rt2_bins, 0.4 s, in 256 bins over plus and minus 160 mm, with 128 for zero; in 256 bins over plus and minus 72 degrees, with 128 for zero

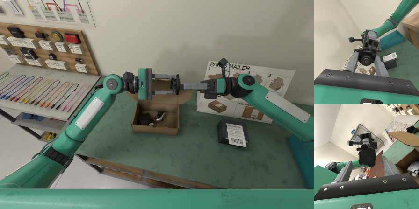R 496 -102 334, 0 100 -1, 71 -1 -70, 79. L 506 -54 336, 0 -100 0, -72 0 -70, 43. Base. Head 0 50. Camera 132 -1 670, 64 0 -77, 0 -100 0

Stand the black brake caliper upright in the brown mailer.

0 127 80 115 112 131 122 80 130 123 123 159 141 132 177 128 128 128 128 128
